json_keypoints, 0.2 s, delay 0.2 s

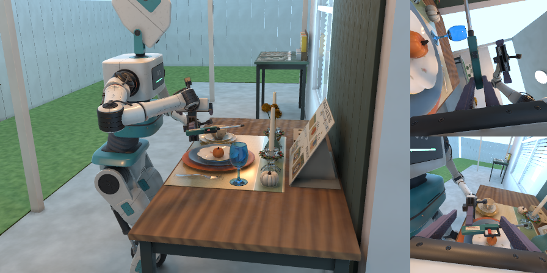R 328 -103 246, -6 90 -43, 100 6 0, 118. L 298 -59 146, 14 -98 17, -11 15 98, 21. Base. Camera 611 -1765 679, -14 94 -31, 99 14 -3
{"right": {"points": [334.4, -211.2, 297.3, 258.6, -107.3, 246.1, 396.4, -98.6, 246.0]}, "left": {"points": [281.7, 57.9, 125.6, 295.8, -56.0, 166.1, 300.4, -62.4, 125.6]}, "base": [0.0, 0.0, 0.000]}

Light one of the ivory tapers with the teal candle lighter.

{"right": {"points": [362.8, -197.0, 257.8, 271.6, -109.0, 202.4, 406.1, -78.0, 201.9]}, "left": {"points": [278.3, 68.5, 124.5, 298.9, -45.5, 157.3, 300.1, -49.2, 137.6]}}
